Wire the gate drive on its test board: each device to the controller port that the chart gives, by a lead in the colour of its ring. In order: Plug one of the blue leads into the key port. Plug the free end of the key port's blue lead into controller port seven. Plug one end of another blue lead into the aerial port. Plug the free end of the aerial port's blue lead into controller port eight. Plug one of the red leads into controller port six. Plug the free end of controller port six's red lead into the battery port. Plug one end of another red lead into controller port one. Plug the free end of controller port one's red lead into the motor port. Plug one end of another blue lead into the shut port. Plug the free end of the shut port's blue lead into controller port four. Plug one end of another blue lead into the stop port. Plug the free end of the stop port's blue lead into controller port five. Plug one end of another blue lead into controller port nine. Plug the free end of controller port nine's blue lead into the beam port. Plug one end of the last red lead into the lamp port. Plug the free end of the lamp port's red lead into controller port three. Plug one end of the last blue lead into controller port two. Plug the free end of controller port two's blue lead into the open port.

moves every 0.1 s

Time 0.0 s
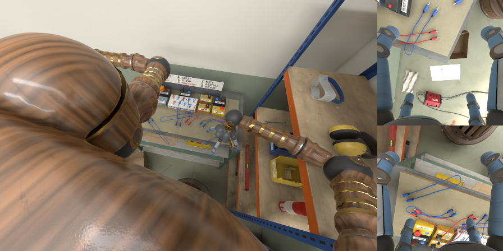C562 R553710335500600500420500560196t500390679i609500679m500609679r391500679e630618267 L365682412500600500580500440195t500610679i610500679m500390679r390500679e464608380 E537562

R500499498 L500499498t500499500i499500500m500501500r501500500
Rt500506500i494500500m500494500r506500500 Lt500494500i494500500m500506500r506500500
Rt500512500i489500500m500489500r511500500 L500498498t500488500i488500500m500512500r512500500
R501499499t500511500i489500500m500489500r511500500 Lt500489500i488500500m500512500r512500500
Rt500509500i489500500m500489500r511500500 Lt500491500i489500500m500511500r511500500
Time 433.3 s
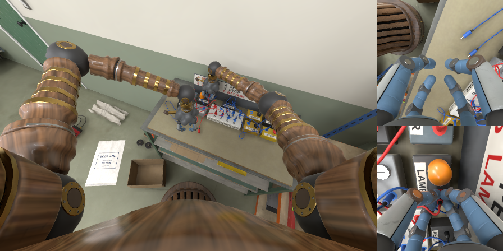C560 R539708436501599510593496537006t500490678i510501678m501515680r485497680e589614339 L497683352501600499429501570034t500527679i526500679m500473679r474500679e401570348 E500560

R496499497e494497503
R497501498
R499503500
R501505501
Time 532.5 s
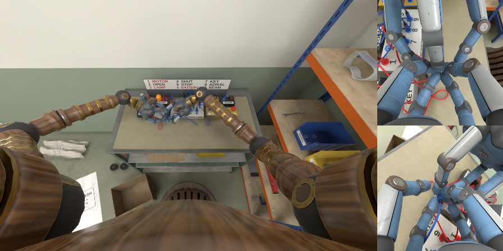C560 R465691377425565490493507600058t500461679i515500680m500539679r485500680e587654305 L458694376571570500550450429007t500517677i517497677m501490673r489502673e351607297 E500560

Ri491500497r508501496
Ri489500495r510501495
Ri487500494r513501493
Ri486500492r515501492 Lt500494497i492507496m499502499r502499499
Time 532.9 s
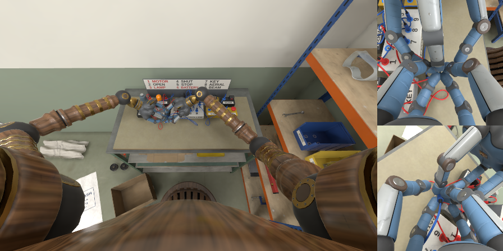C560 R465691377425565490493507600058t500461679i514500680m500539679r485500680e587654305 L458694376571570500550450429007t500517677i517497677m501490673r489502673e351607297 E500560

Ri485500491r517501490 Lt500498499i497503499m500501500r501500500
Lt500501500i501500500m500499500r499500500
Lt500501500i501500500m500499500r499500500
Lt500502500i502501500m500498500r498500500
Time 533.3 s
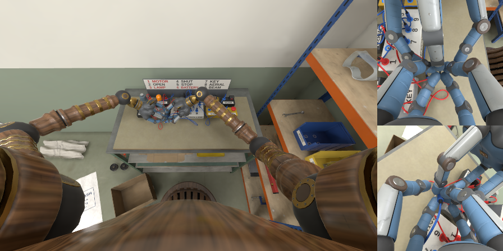C560 R465691377425565490493507600058t500461679i514500680m500539679r486501680e587654305 L458694376571570500550450429010t500518678i519496677m501489674r488502673e351607297 E500560

Lt500502500i502501500m500497500r497500500
Ri498500499r503499499 Lt500506500i506502500m500493501r494499501
Ri497499498r504499498 Lt500506500i508503500m499490503r491499503
Ri495499497r506499497 Lt500505501i507503501m499490504r490499504
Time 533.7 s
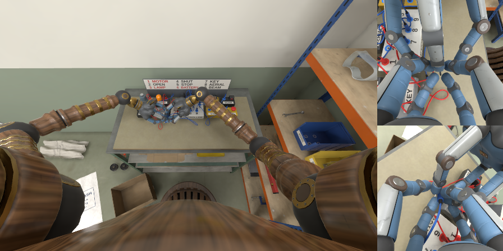C560 R465691377425565490493507600058t500461679i515500680m500539679r485500680e587654305 L458694376571570500550450429021t500524678i524498677m501483675r483501674e351607297 E500560

Ri493499495r509499495 Li503502502m499492504r492499504
Ri491500494r511499493 Lm499494503r494499503
Ri489500494r513500492 L500499499
L498499499t500501500
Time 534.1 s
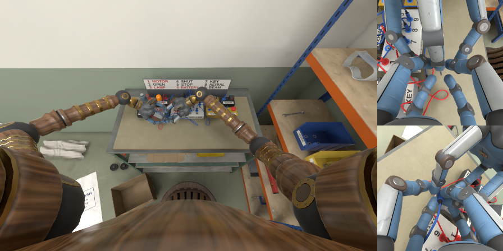C560 R465691377425565490493507600058t500461679i515499679m500539679r486499679e587654305 L458694376571570500550450429032t500526679i527500679m500474679r475500679e351607297 E500560

L492497499m500499500
L485495499
L476496499r499500500e494495493
L471498498e493496491
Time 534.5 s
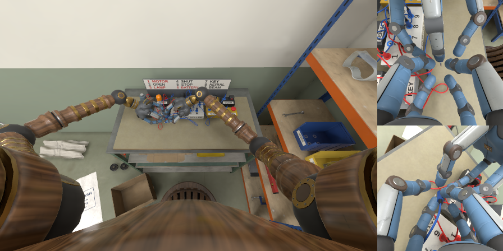C560 R465691377425565490493507600058t500461679i515499679m500539679r486499679e587654305 L451693376571570500550450429034t500527679i527500679m500474679r474500679e348606294 E500560

L469499498
L472499498
L483498499
L495499499
